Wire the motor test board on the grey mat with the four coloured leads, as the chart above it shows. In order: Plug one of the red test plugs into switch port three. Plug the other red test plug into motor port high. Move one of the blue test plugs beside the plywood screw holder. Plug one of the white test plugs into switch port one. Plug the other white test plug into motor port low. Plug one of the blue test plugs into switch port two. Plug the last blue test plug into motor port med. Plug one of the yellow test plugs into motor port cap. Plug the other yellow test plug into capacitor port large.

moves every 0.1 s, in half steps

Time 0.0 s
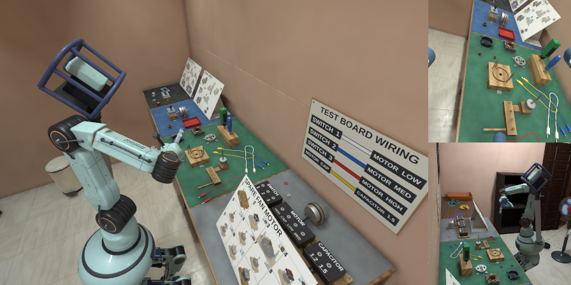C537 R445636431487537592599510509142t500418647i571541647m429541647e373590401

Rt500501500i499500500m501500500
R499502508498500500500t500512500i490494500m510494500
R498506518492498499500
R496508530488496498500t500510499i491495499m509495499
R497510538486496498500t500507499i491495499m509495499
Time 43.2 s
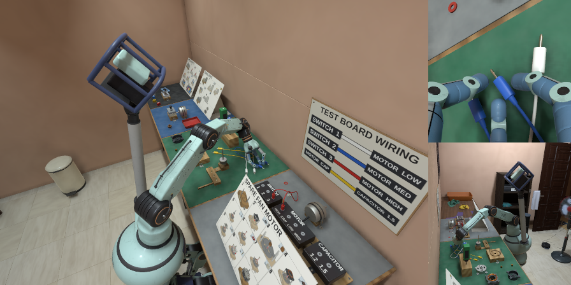C537 R549718485539574445430562534027t500477647i520512647m483509645e477640454

Rt500504500i496498500m500502502
R500506498t500504499i496498499m502501500
R502508498t500508497i491495496m508497497
R500508498t500511495i487492493m513494494
Rt500511495i486492493m513494494
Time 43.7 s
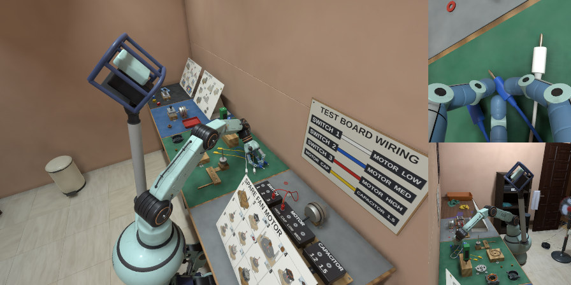C537 R549719484539574445430562534009t500488643i513506643m489504643e477641454

hold
Rm510497495
hold
Rt500501500
hold
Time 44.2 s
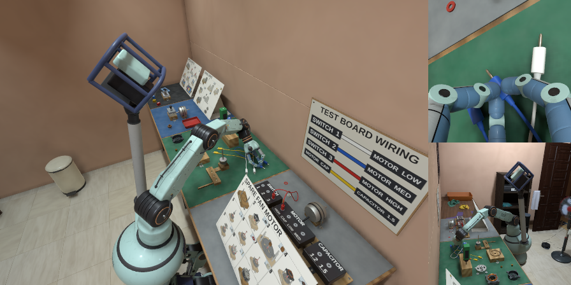C537 R549719484539574444430562534005t500493641i512503643m489503643e477641454

hold
R500496500
R500492500
R500488500
R500486500
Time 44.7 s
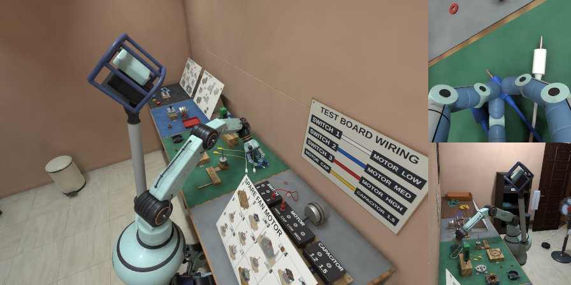C537 R549717484539574445430562534005t500493641i512504643m489503643e477640454

R500482500
R500478500
R500472500
R500464500
R500460500
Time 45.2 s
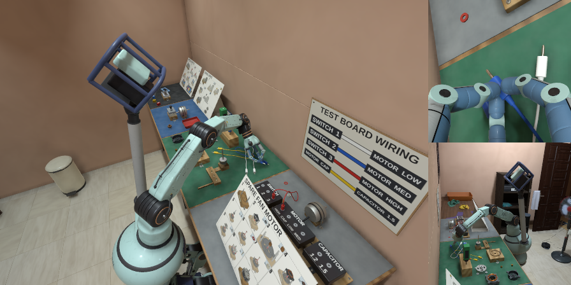C537 R549709484539574445430562534005t500493641i512504643m489503643e476637452

R500464500
R500478500
hold
hold
R500500500
R498500500
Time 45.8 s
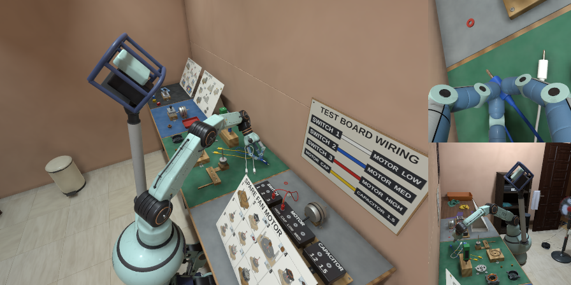C537 R549705484539574444430562534005t500493641i512504643m489503643e475636452

R487498492502508498500
R472498482502518498500
R463496475504524499500
R457498472504528497500
R455498472504530497500
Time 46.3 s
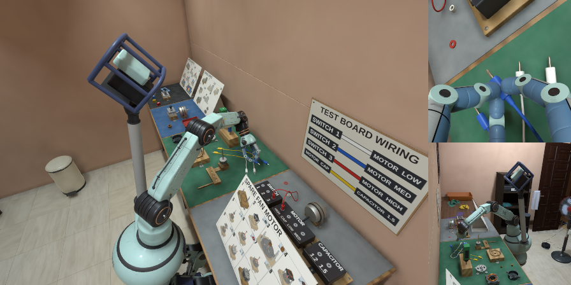C537 R540705479530575440440563549005t500493641i512504643m489503643e474631449

R457500474504530497500
R461500473504530499500
R463500473504532499500t500501499
R465502477504532497500
R464504479504530497500
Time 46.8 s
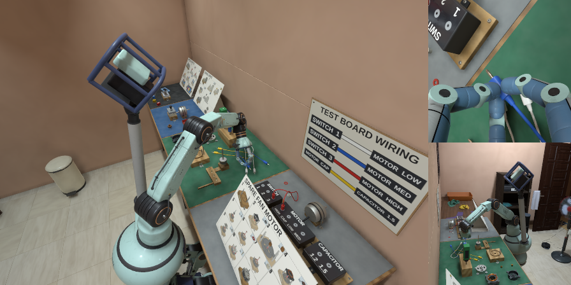C537 R529705472515577438459562567005t500493641i512503643m489503643e472626445

R467506477504530499500t500501500m511499496
R471506478504532499500
R474506480504532497500
R474508482504532497500
R474510482504532497500i489498495m511498495
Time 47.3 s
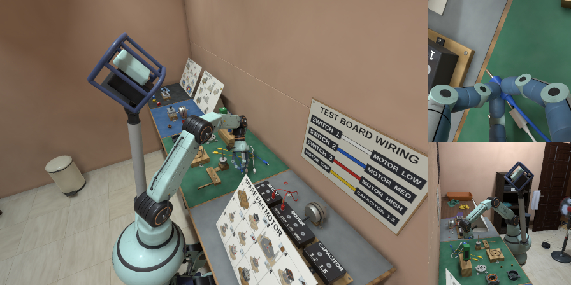C537 R520707466499579439483560578004t500493641i512503643m489503643e472623442

R476512483506532497500
R480512485506534497500
R482514485504534497500
R483516488504534497500
R485518490506534497500
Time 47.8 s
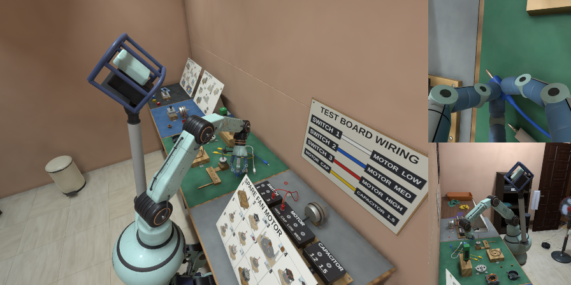C537 R514712463484583446511556582004t500493641i512503643m489503643e474621438

R487520490504524499500
R491522493502514498500
R495522495
R498520498m511498494
R500516500
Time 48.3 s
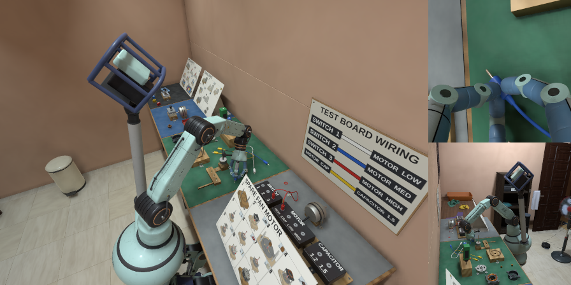C537 R512717461480584449519554582004t500493641i512503643m489503643e475621437

R500508500
R500504500
hold
hold
hold
Ri494499498m505499498
